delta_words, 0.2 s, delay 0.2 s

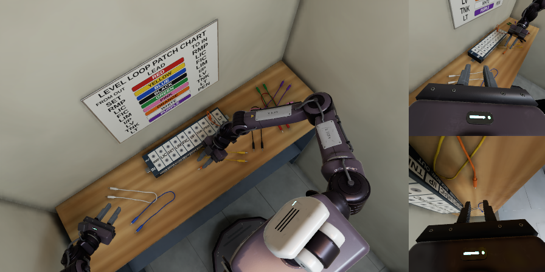R -76 1247 381, -57 72 -40, 57 0 -82, 29. L -390 1077 158, 29 50 81, 94 0 -34, 30. Base. Camera 1319, -5 93 38, 100 5 0

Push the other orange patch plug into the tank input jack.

R right 2 down 11 away 2 cw 2 close 7 L right 1 B500500500
